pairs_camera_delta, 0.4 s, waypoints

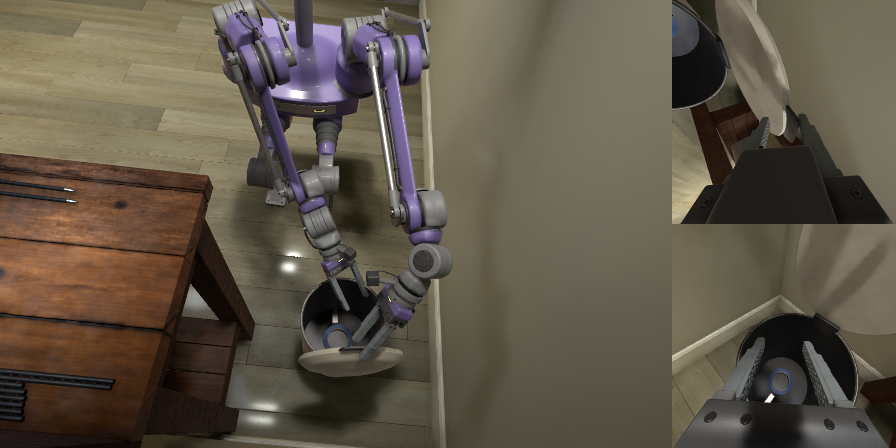R 52 206 1058, 40 88 26, -80 47 -38, 56. L 55 259 822, -54 78 31, 21 48 -85, 42. Camera 1442, 7 -47 -88

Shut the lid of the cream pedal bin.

R: position x=-45 y=-73 z=-25 rotation rx=+0.7 ry=+0.3 rz=+2.5 grip=+24 | L: position x=-5 y=-52 z=+40 rotation rx=-6.8 ry=+8.5 rz=+7.1 grip=-1
